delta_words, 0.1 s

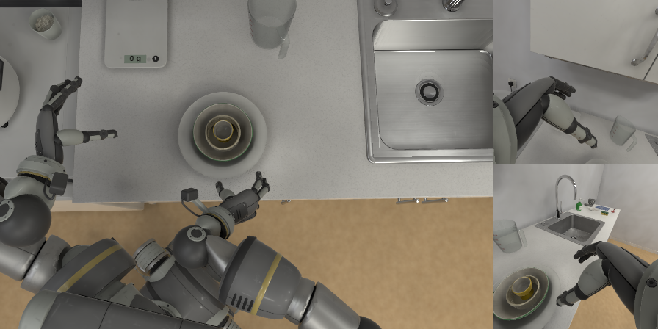R -7 822 87, -10 83 56, 98 -1 18, 72, tips 13 -3 105, 20 81 105, 6 82 105, -8 34 56, -18 33 50. L -241 616 184, 63 54 56, 56 18 -81, 81, tips 13 10 103, 18 -89 104, 3 -89 105, -11 -90 102, -24 -88 86. Camera 1946, 1 99 15, 100 -1 0

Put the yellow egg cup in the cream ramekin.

R right 2 up 4 near 10 tipaway 0 close 1t500501500i500500500m500500500r500500499l500500499 L left 1
